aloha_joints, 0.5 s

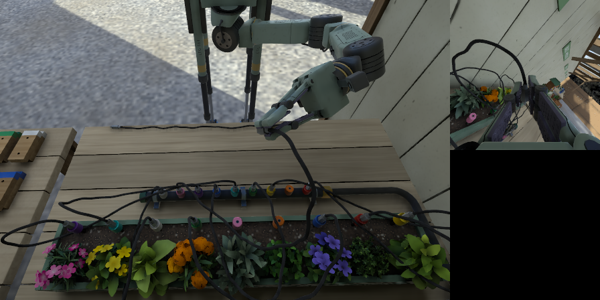R joints -67 103 72 77 18 45 15, 877 59 415, 60 -80 -7, -57 -48 67, 12. Torso joints 595. Base. Camera 1123 -18 716, -56 -1 -83, 1 100 -2
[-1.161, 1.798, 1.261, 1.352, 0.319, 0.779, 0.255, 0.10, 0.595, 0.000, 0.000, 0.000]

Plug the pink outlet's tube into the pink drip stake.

[-1.170, 1.995, 1.588, 1.682, 0.552, 0.051, 0.178, 0.00, 0.595, 0.000, 0.000, 0.000]
